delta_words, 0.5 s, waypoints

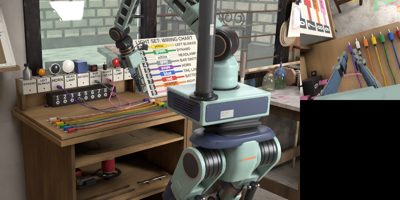R -33 446 1872, 33 91 25, 61 0 -79, 19. Camera 530, 0 26 97, 100 -1 0

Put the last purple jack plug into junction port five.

R right 11 down 36 away 8 cw 1
